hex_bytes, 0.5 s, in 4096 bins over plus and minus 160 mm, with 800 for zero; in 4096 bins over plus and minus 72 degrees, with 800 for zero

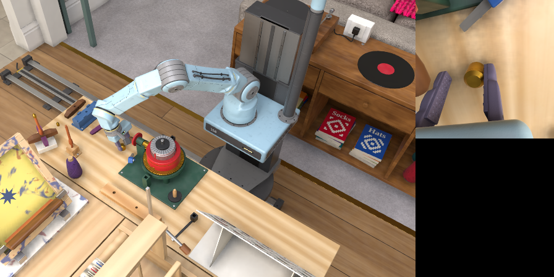R -303 1400 1088, 21 97 -14, -55 0 -83, 44. Base. Camera 1423, 3 77 63, 100 -4 0

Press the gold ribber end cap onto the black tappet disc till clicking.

7FE7FE80C7FB803804ECB800800800
